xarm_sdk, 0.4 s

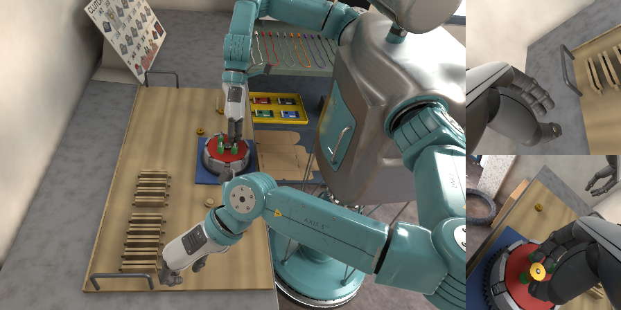R 429 23 960, -2 -3 -100, 14 99 -3, 23, tips 10 28 124, 25 67 125, 7 64 124. L 537 418 970, 0 0 -100, -91 -42 0, 21, tips 15 -29 125, 23 -64 126, 7 -65 126. Base. Camera 508 676 1552, -8 -69 -72, -100 4 8
right.set_servo_cartesian([429.4, 22.8, 960.1, -178.4, -0.8, 172.2])
right.set_gripper_position(201)
right.move_thumb(10.2, 27.8, 123.8)
right.move_index(24.5, 66.5, 125.2)
right.move_middle(6.9, 64.5, 123.9)
left.set_servo_cartesian([537.4, 418.4, 970.4, -180.0, 0.2, -65.3])
left.set_gripper_position(184)
left.move_thumb(15.1, -28.7, 124.8)
left.move_index(23.4, -64.4, 125.8)
left.move_middle(6.9, -64.7, 125.6)
base.move(0.0, 0.0, 0.0)

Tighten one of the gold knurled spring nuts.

right.set_servo_cartesian([428.3, 23.4, 961.2, -178.7, -1.5, 179.1])
right.set_gripper_position(193)
right.move_thumb(13.9, 29.5, 123.9)
right.move_index(24.6, 65.7, 125.3)
right.move_middle(6.9, 63.6, 124.8)
left.set_servo_cartesian([537.3, 418.4, 970.3, -180.0, 0.3, -65.3])
left.set_gripper_position(188)
left.move_thumb(15.1, -28.9, 124.8)
left.move_middle(6.9, -63.9, 125.5)
